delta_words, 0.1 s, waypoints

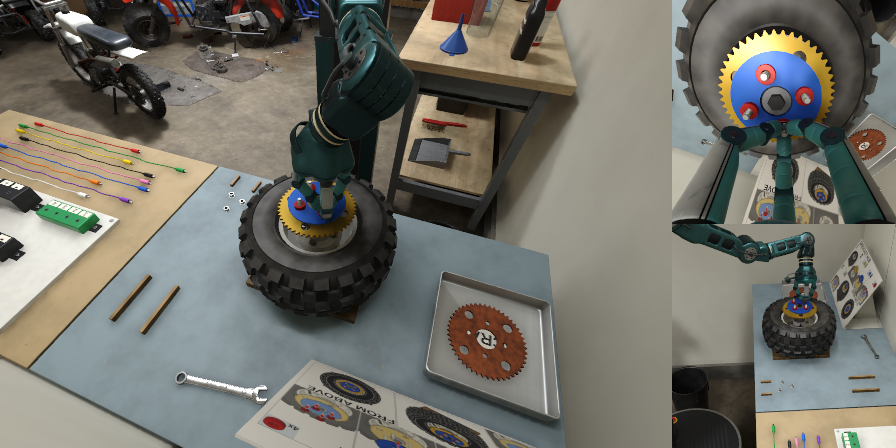R -17 398 372, 0 100 0, 93 0 -36, 7, tips 0 -11 152, 10 6 152, -10 6 152. Base. Camera 615, 1 77 64, 100 -1 0

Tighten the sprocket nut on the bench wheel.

R right 1 up 1 near 1 cw 16 close 7t500514493i484490490m515490490 B499500500
